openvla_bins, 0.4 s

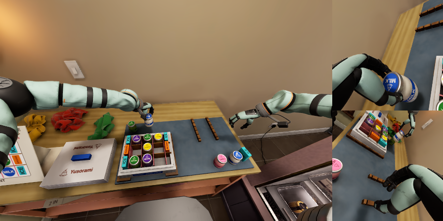R 361 80 561, 0 73 69, -95 -22 23, 31, tips 13 18 104, 18 61 105, 4 61 105. L -101 32 627, -1 72 70, -49 60 -63, 42, tips 13 -12 105, 18 -67 106, 4 -66 105. Base. Camera 646, 0 -72 -69

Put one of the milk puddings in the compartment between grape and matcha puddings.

128 128 128 128 128 128 98 128 128 128 128 128 128 128 128 128 115 147 104 128 195 194 85 128 128 128 128 128 128 128 128 128 128 128 128
